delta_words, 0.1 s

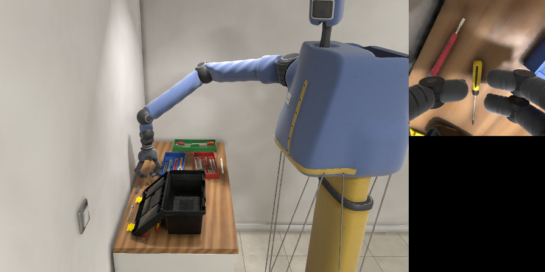R -303 1012 1778, 0 100 0, 88 0 47, 17, tips 0 -21 159, 15 19 160, -15 19 160. Base. Camera 1061, 1 39 92, 100 -1 0

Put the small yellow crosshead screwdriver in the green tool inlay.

R left 1 tipaway 0 close 1t500500500i500500500m500500500 B500500500
